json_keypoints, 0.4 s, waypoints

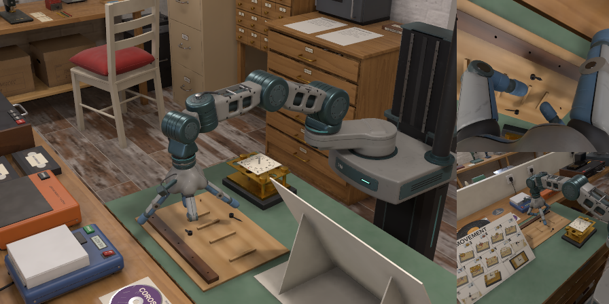R 725 5 882, -4 2 -100, -33 -94 0, 36, tips 0 -24 127, 124 0 138, 0 31 129, -124 0 138. Base. Camera 1292 1094 1725, -47 -75 -47, -84 54 -1
{"arm": {"points": [729.3, 2.5, 1001.7, 734.1, 30.8, 881.9, 715.6, -21.8, 881.7], "thumb": [0.0, -24.2, 127.2], "index": [123.8, 0.0, 138.4], "middle": [0.0, 30.5, 128.9], "ring": [-123.8, 0.0, 138.4]}, "base": [0.0, 0.0, 0.000]}

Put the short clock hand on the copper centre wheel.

{"arm": {"points": [732.6, 4.2, 1000.6, 736.8, 26.8, 880.7, 721.3, -15.1, 880.6], "thumb": [0.0, -21.7, 127.7], "index": [124.1, 0.0, 138.1], "middle": [0.0, 23.1, 125.9], "ring": [-124.0, 0.0, 138.1]}}
